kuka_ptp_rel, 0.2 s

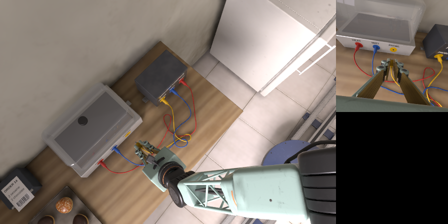R joints -47 58 102 70 -32 -27, 784 570 59, 67 0 -74, 0 -100 0, 12. Torso joints 227. Camera 613 584 1085, 18 -19 -97, -73 -68 0

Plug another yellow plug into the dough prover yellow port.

PTP_REL {A1 0.23, A2 0.10, A3 -0.47, A4 0.31, A5 0.21, A6 -0.61}
GRIP(0.0)
